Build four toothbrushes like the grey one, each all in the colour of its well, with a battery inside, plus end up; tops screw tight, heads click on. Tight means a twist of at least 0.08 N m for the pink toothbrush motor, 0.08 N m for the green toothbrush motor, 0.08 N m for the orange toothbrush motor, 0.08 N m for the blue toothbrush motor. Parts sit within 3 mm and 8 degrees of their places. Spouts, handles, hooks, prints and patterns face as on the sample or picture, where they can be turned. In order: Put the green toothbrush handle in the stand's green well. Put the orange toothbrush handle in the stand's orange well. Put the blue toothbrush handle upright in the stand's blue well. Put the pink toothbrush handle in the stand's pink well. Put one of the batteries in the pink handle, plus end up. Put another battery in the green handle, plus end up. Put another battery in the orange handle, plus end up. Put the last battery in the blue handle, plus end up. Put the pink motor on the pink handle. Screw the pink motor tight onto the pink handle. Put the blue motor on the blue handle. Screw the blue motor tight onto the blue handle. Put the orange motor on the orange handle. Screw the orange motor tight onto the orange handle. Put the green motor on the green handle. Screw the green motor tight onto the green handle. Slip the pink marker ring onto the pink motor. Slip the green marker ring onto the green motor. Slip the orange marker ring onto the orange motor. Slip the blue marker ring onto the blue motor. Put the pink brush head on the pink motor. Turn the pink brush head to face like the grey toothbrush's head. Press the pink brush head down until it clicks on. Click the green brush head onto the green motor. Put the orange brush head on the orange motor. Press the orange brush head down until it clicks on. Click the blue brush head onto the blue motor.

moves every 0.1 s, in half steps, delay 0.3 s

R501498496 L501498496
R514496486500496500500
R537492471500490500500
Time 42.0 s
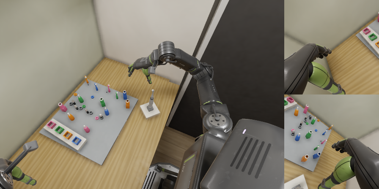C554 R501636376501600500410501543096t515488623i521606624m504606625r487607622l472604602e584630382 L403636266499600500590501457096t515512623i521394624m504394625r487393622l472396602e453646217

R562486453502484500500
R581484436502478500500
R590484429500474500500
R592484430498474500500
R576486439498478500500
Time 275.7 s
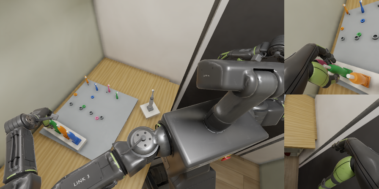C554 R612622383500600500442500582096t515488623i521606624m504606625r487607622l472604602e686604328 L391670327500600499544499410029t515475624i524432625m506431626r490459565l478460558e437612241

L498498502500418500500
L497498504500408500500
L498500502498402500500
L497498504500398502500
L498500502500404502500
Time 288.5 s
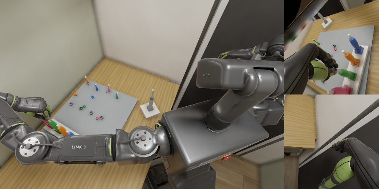C554 R612622383500600500442500582096t515488623i521606624m504606625r487607622l472604602e686603327 L390656327500600500405500468000t514459624i524449625m506446625r490459566l479461559e424614280

hold
hold
hold
hold
hold
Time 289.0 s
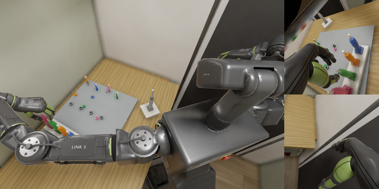C554 R612622383500600500442500582096t515488623i521606624m504606625r487607622l472604602e686603327 L390656327500600500405500468033t515477624i524429626m506430625r490459566l479461560e424614280

hold
L502514500
L502538500
L502556500
L502564500
L502550500
L500526500
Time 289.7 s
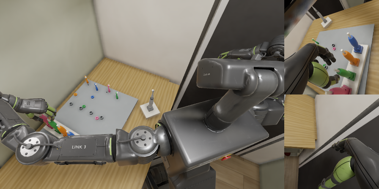C554 R612622383500600500442500582096t515488623i521606624m504606625r487607622l472604602e686603327 L390662327500600500405500468034t515478624i524429626m506430625r490459566l479461560e424616279

L502506500
L502500500
hold
hold
L502496500t500498500i500502500m500502500
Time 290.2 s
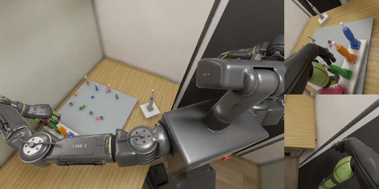C554 R612622383500600500442500582096t515488623i521606624m504606625r487607622l472604602e686603327 L390671327500600500405500468034t515478624i524429626m506430625r490459566l479461560e425618280

Lt501494499i500503499m500503499l500500499
Lt500499500i500501500m500501500l501500500
L502496500500496500500t500499500i500501500
L502496500500474500500
L502498500500448500500
L502498498500424500500
L502496500500408500500
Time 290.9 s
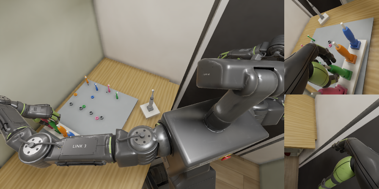C554 R612622383500600500442500582096t515488623i521606624m504606625r487607622l472604602e686603327 L391671327500600500406500465029t515475624i524431625m506431625r490459566l479461560e425618277

L502496500502400502500
L504496501502398502500e534468402
L504496503502400500500
L501498504502404500500
L500498502500416500500
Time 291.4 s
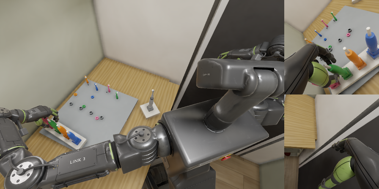C554 R612622383500600500442500582096t515488623i521606624m504606625r487607622l472604602e686603327 L390671327500600499458499409029t515475624i524431625m506431625r490459566l479461560e430611253

L502498502500428500500
L501498504500434502500
L501498504500436502500
L501498504502438500500
L500498502502438500500e500498502
